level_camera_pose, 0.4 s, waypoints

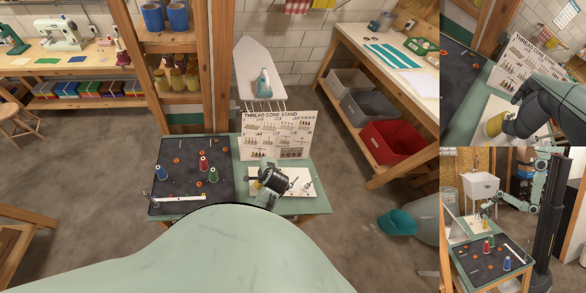R 203 771 385, 1 100 6, 23 -6 97, 27, tips 20 24 149, 20 86 150, 8 53 77, -14 51 68. Base. Head 12 54. Camera 1747, 0 81 58, 100 0 0
R551693346501600506523494597027t500500500i500500500m500500500r500500500 B500500500 E500500

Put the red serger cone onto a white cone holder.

R518690360501600506521494598041t499491500i499511500m500500512r500498510
